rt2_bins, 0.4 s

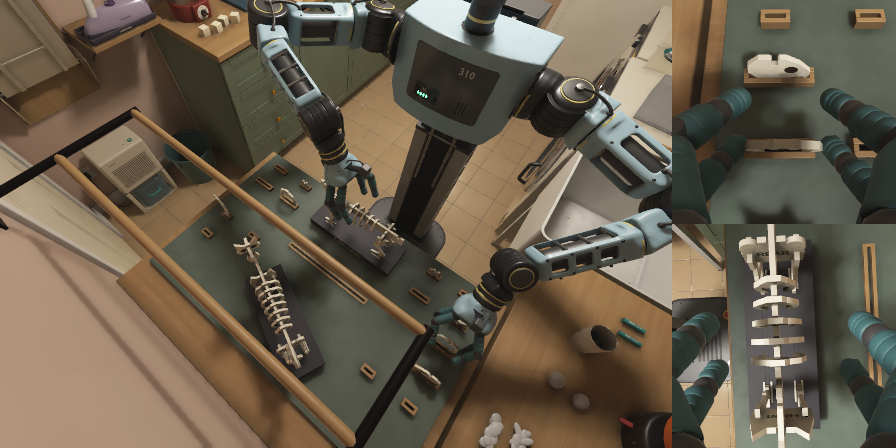R 432 -15 1054, 1 49 -87, 100 -4 -1, 82, tips 19 -49 131, 19 49 131, -19 48 132, -19 -49 131. L 548 329 954, 71 -1 -71, -2 -100 0, 43, tips 19 31 131, 19 -29 131, -19 -34 131, -19 34 131. Base. Camera 778 194 1661, -39 -30 -87, -63 78 1

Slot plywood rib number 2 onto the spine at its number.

0 160 103 129 128 126 72 68 128 128 128 128 128 128 128 128 128 128 128 128 112 78 173 128 128 78 148 128 128 128 128 128 128 128 130 128 128 126 128 128 128 128
